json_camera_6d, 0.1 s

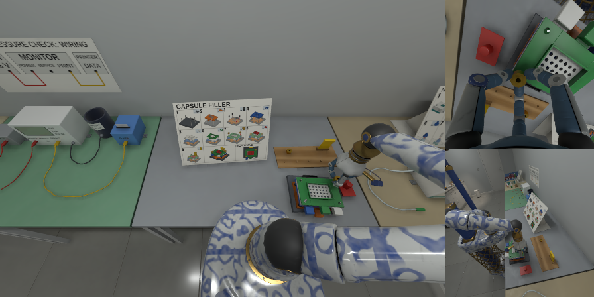R 456 120 695, 5 62 78, -100 -1 8, 21, tips 0 -21 146, 16 8 145, -15 7 145. Base. Head 0 55. Camera 751, 0 -57 -82
{"arm": {"position": [0.456, 0.120, 0.695], "rotation": [-0.058, 0.786, -0.615, -0.997, -0.015, 0.076], "gripper": 0.021, "thumb": [0.000, -0.021, 0.146], "index": [0.016, 0.008, 0.145], "middle": [-0.015, 0.007, 0.145]}, "base": [0.000, 0.000, 0.000], "head": [-0.002, 0.960]}

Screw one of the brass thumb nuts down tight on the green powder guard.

{"arm": {"position": [0.455, 0.120, 0.696], "rotation": [-0.058, 0.785, -0.617, -0.997, -0.017, 0.073], "gripper": 0.007, "thumb": [0.000, -0.010, 0.142], "index": [0.004, 0.002, 0.140], "middle": [-0.003, 0.002, 0.140]}, "base": [0.000, 0.000, 0.000], "head": [-0.001, 0.960]}
